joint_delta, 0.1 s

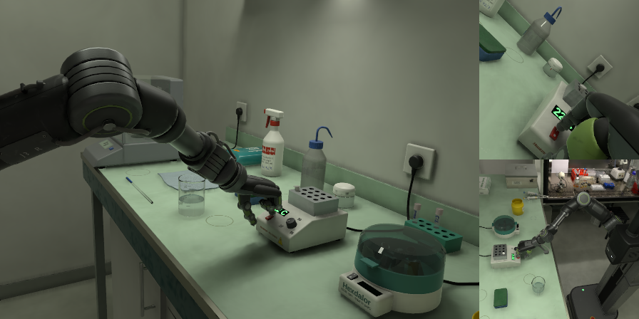R joints 125 29 35 91 -123 -30 89, 648 -111 61, 26 0 -97, 97 0 26, 23, tips 16 24 113, 17 76 113, 6 50 71, -12 46 63, -26 44 58. Torso joints 777. Camera 148 -805 414, 51 82 -26, 86 -52 5

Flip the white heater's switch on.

R525510496523513494487501t500500500i500501500m500500500r500501499l500500500
